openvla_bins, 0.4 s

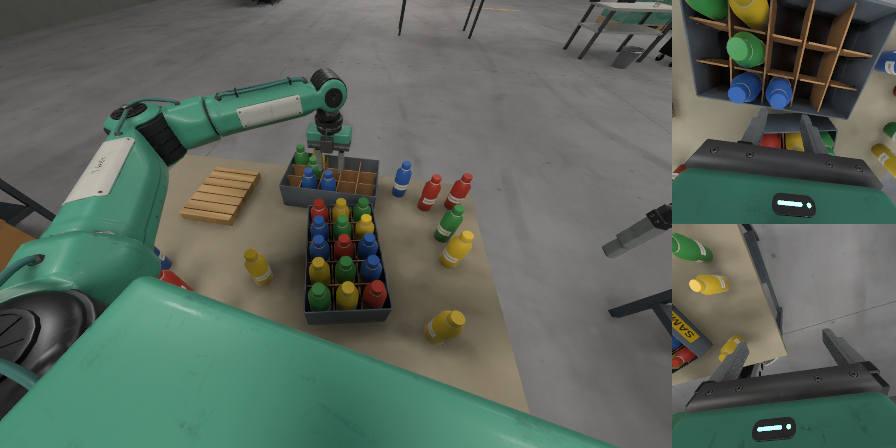R 482 52 330, 0 62 78, 95 24 -19, 110. L -16 -168 662, 1 62 79, 98 13 -12, 48. Base. Head 18 51. Camera 589, 0 -62 -78

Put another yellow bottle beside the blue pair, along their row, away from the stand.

128 128 128 128 128 128 255 167 173 84 127 121 120 112 128 128 128 128 128
